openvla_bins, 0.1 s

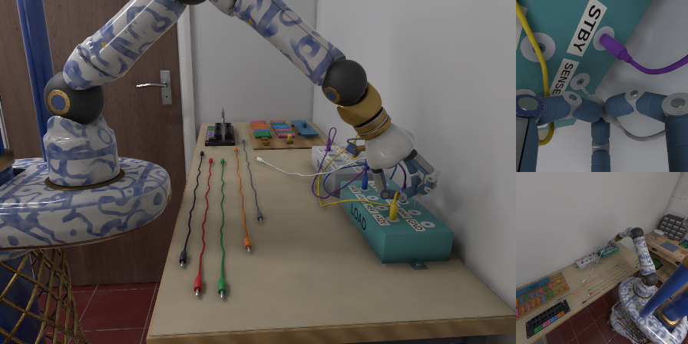R 296 38 752, 61 74 28, 79 -60 -13, 7, tips 0 -9 129, 12 5 132, -11 5 132. Base. Camera 1215, 0 -95 -31

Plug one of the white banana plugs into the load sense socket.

128 130 129 128 128 128 0 128 128 128 128 128 128 128 128 128 128 128 128
